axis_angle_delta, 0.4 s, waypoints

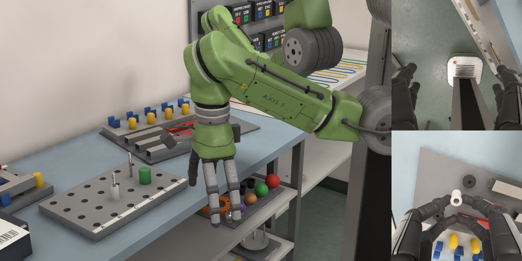R 153 -555 95, -1 0 -100, 75 66 0, 12, tips 19 -14 146, 18 14 146, -18 5 142, -18 -6 142. L 372 109 154, 0 0 -100, 0 -100 0, 126, tips 18 74 147, 18 -74 147, -18 -74 147, -18 74 147. Base. Camera 603 868 606, -24 -90 -38, -96 26 -2

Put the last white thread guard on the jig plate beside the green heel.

right position: 14.7 0.1 3.4; rotation: 0.00 -0.01 1.00 14.8; gripper: 0.0; thumb: 0.0 1.3 -0.6; index: 0.0 -2.1 -1.0; middle: 0.0 -1.0 -0.5; ring: 0.0 1.0 -0.5
left position: 0.0 0.0 0.0; rotation: -0.97 -0.25 0.05 0.1
base: 0.0 0.0 0.0
